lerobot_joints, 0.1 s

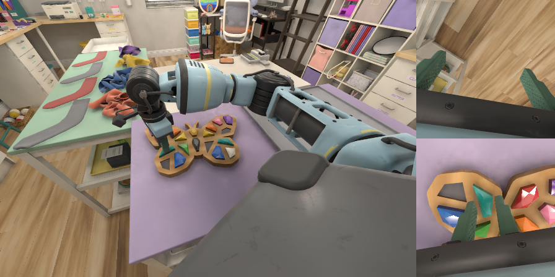R joints 112 36 -76 97 -97 99 -24, 542 -177 52, 0 0 -100, 99 -11 0, 28. L joints 15 126 40 110 128 -94 39, 414 335 286, 0 0 -100, 0 100 0, 110. Torso joints 328. Base. Head -43 46. Camera 198 -55 430, 51 -47 -72, -68 -73 0
{"right_j1.pos": 112.3, "right_j2.pos": 35.8, "right_j3.pos": -76.2, "right_j4.pos": 96.7, "right_j5.pos": -97.4, "right_j6.pos": 98.8, "right_j7.pos": -24.2, "right_grip.pos": 25, "left_j1.pos": 15.1, "left_j2.pos": 126.0, "left_j3.pos": 40.1, "left_j4.pos": 109.8, "left_j5.pos": 128.4, "left_j6.pos": -93.7, "left_j7.pos": 39.1, "left_grip.pos": 100, "t1.pos": 328.4, "forward.pos": 0.0, "left.pos": 0.0, "turn_left.pos": 0.0, "pan.pos": -42.9, "tilt.pos": 45.9}

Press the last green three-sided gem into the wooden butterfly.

{"right_j1.pos": 113.5, "right_j2.pos": 37.1, "right_j3.pos": -75.3, "right_j4.pos": 97.9, "right_j5.pos": -95.9, "right_j6.pos": 100.5, "right_j7.pos": -23.2, "right_grip.pos": 25, "left_j1.pos": 15.1, "left_j2.pos": 126.1, "left_j3.pos": 40.1, "left_j4.pos": 109.8, "left_j5.pos": 128.4, "left_j6.pos": -93.7, "left_j7.pos": 39.2, "left_grip.pos": 100, "t1.pos": 328.4, "forward.pos": -0.1, "left.pos": -0.2, "turn_left.pos": 0.0, "pan.pos": -42.8, "tilt.pos": 45.8}
